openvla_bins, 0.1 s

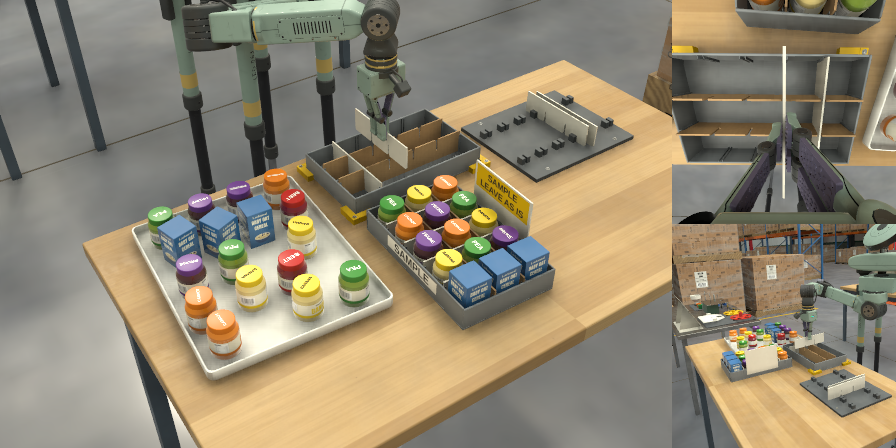R 94 -197 1652, 4 78 63, -85 36 -39, 2. Base. Camera 1009, -4 -78 -63

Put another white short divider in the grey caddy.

128 130 129 128 128 128 0 128 128 128
